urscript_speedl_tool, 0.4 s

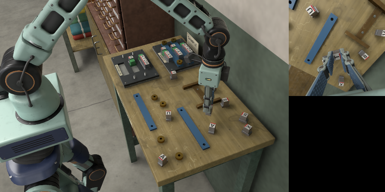R 157 686 676, 0 100 1, 38 -1 92, 20. Base. Camera 1622, -6 68 73, 100 9 0

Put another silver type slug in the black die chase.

speedl(in_tool([0.151, 0.082, -0.031, 0.00, -0.01, -0.93]), a=5)
rq_move(227)
set_base([0.000, 0.000, 0.000])
